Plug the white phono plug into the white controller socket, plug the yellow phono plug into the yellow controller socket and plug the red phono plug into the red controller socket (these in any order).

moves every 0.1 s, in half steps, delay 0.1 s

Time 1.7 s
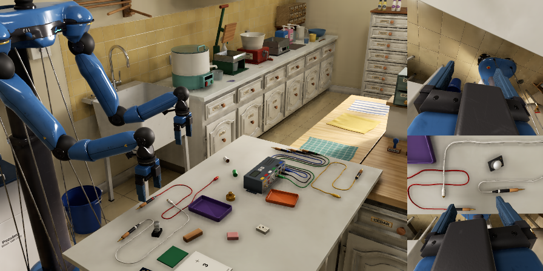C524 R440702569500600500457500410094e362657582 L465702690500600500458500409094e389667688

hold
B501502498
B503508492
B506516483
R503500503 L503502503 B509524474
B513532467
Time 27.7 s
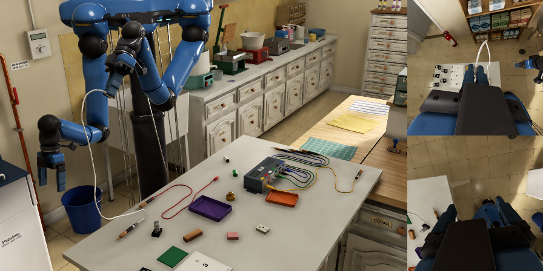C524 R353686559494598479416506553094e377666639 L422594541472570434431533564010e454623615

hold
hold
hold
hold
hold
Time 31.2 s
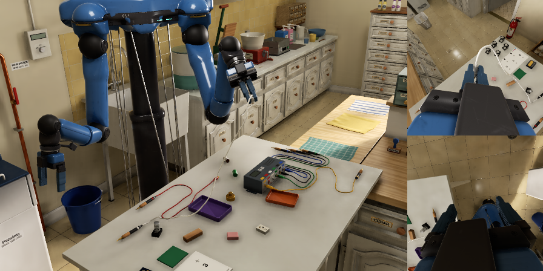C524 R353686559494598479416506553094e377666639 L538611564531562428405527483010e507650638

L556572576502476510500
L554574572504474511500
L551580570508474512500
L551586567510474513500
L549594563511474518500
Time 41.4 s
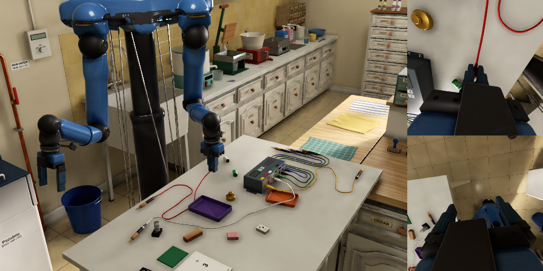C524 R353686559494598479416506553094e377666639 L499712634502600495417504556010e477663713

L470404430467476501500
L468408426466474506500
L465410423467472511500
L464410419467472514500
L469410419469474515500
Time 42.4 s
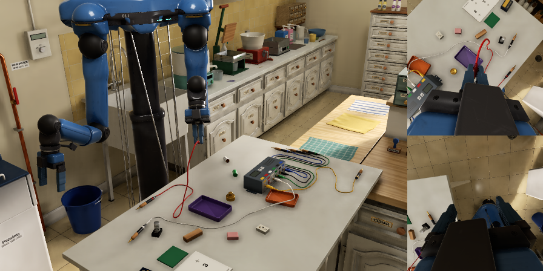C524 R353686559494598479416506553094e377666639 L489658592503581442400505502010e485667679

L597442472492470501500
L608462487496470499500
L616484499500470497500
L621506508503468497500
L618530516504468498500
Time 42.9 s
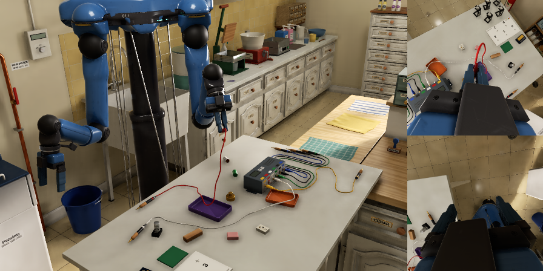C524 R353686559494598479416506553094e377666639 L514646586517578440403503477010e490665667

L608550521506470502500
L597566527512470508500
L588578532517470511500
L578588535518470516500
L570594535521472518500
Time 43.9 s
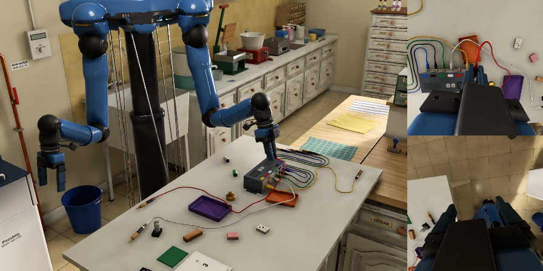C524 R353686559494598479416506553094e377666639 L561687602518596480431498428010e501663668

L540600534523482522500
L528600532519490518500
L516594527511494512500
L503574518505498504500
L492552512
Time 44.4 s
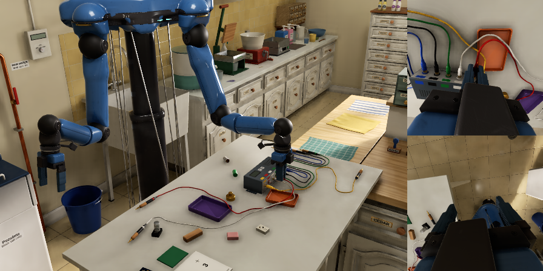C524 R353686559494598479416506553094e377666639 L570715610500600500442500419010e510660663

L490526505
hold
L500500500
hold
L499500502
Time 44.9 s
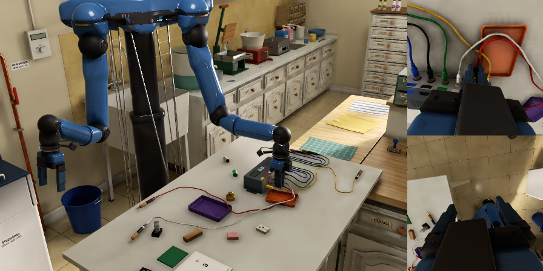C524 R353686559494598479416506553094e377666639 L569722612500600500442500419010e509661665

L490500505
L485500508
L487498510
L489498509
L492500506
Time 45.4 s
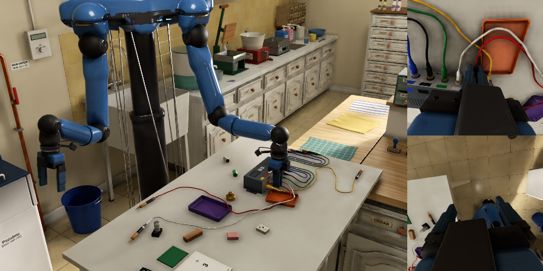C524 R353686559494598479416506553094e377666639 L567722613500600500442500419010e507662666

L492500506
L493500505502500501500
hold
hold
L491500508
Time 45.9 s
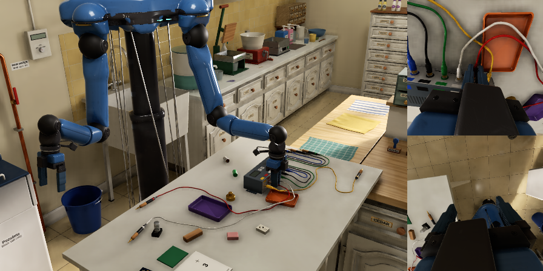C524 R353686559494598479416506553094e377666639 L566722614500600500442500419010e506662667

L483500514500500503500
L480500514502500504500
L479502516
L479502516505500504500
hold
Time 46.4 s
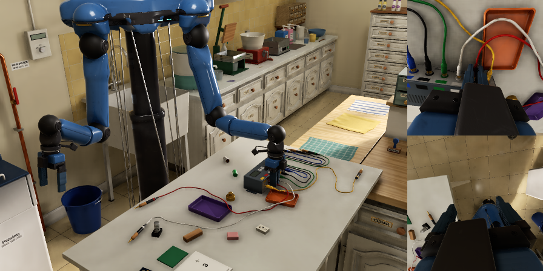C524 R354686558493598479416506553094e377666639 L564722616500600500442500419010e504663669

hold
hold
L492500506502500504500
L497500503500500503500
L503500500
L504500498
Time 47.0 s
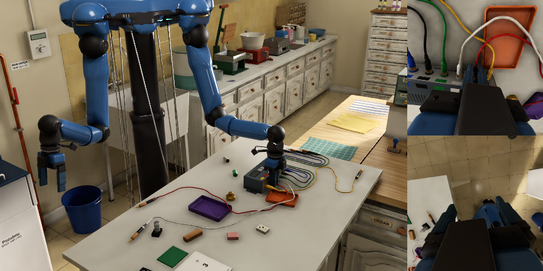C524 R353686559494598479416506553094e377666639 L564722616500600500442500419010e504663669

hold
hold
L503500500501500498517
L500500500
hold
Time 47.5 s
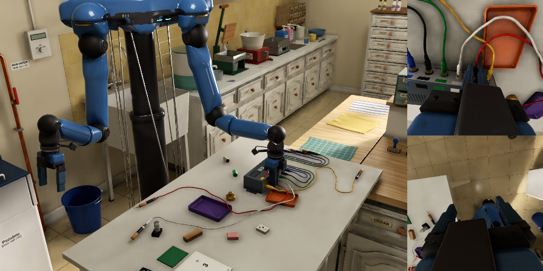C524 R353686559494598479416506553094e377666639 L564722616499600501442500419010e505663668

hold
hold
hold
hold
hold
L500474503
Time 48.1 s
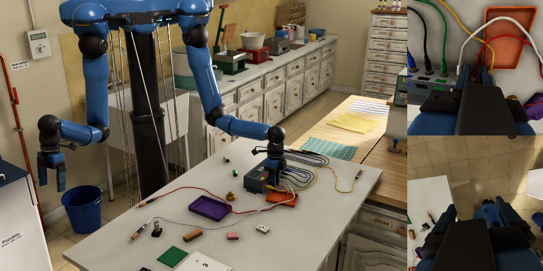C524 R353686559494598479416506553094e377666639 L564723615500600501442500419027e505663668

L497444503
L492422506
L486412514498500499500
L479414519492500494500
L476424522488500487500
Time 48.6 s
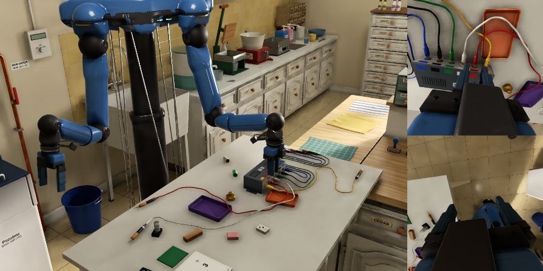C524 R353686559494598479416506553094e377666639 L562707617501600500442500419027e503663670

L478440520488500487500
L481458516492500491500
L489478509
L497494503498500499500
hold
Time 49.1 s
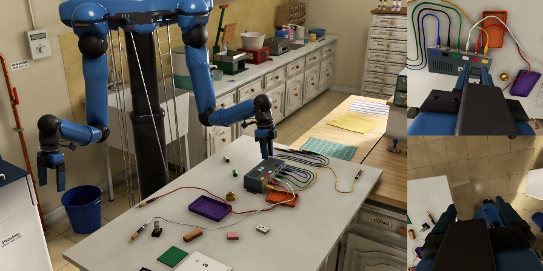C524 R353686559494598479416506553094e377666639 L557692622510599491442499419027e496666676

hold
hold
hold
hold
hold
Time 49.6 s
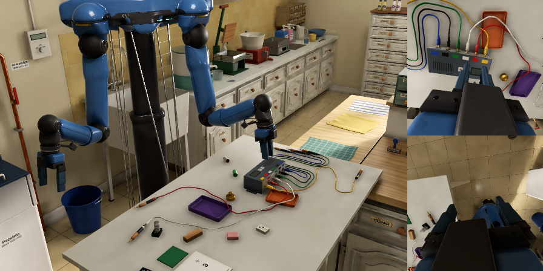C524 R353686559494598479416506553094e377666639 L557692622510599491442498419027e496666676

hold
hold
hold
hold
hold
hold
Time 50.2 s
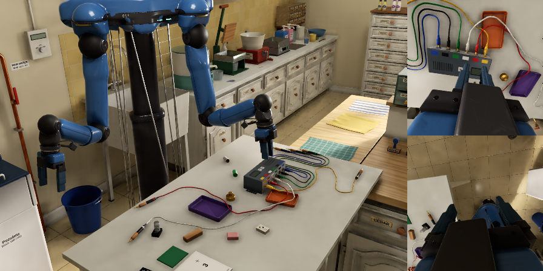C524 R353686559494598479416506553094e377666639 L557692622510599491442498419027e496666676

hold
hold
hold
hold
hold
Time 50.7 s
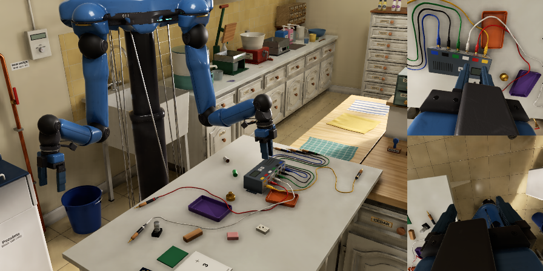C524 R353686559494598479416506553094e377666639 L557692622510599491442498419027e496666676

done
